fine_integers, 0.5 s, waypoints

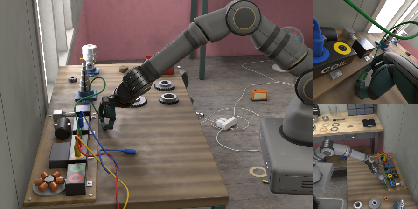R 638 -11 11, 24 9 -97, 53 -84 6, 14, tips 14 20 91, 14 56 92, 6 37 54. Camera 371 1163 645, 9 -90 -43, -100 -9 0
63797,-1116,1077,-29754,-8728,-4010,1358,1385,2026,9092,1428,5634,9169,557,3654,5417

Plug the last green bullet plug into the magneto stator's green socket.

58735,-1524,1870,-27944,-12669,-3939,0,1397,2504,8874,1529,4958,8944,556,3703,5361
